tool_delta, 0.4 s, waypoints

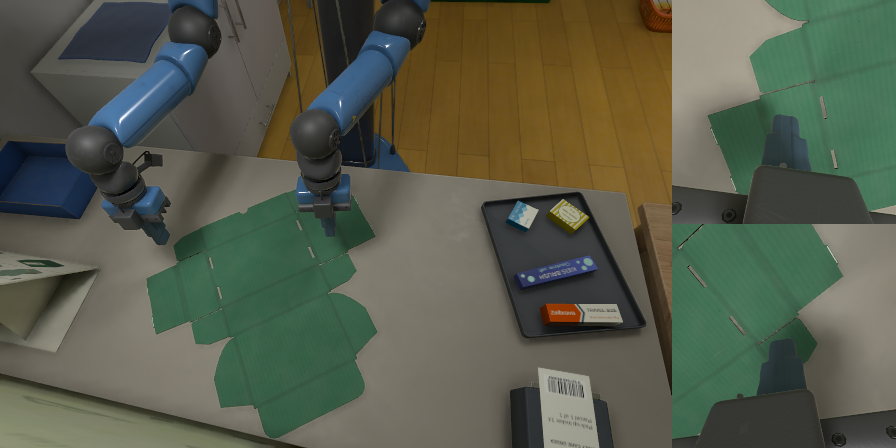R -418 609 329, -1 98 -18, -100 0 3, 0. L -70 621 338, 0 98 -21, -100 1 2, 0. Base. Camera 719, -8 87 49, 100 9 0

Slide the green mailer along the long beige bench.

R521487561501505499500 L493502547499502499500
